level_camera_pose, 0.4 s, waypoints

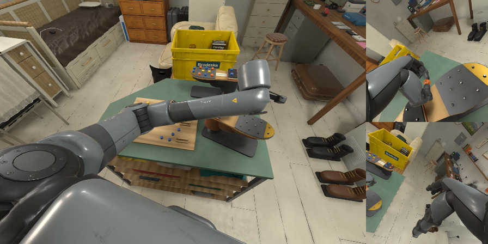R 477 83 229, 0 100 0, 36 0 93, 96, tips 17 -13 122, 29 106 123, 6 107 125, -18 107 121. L 246 414 396, -1 100 0, -50 0 -87, 3, tips 17 -31 107, 25 -57 109, 6 -44 65, -13 -41 58. Base. Head 21 53. Camera 1365, 0 79 61, 100 0 0
R619521307500600500536500593096t500500500i500500500m500500500r500500500 L561603349499600500450500413003t500500500i500500500m500500500r500500500 B500500500 E500500

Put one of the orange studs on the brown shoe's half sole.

L579610341499600501451500413000t501496499i500504498r500500501
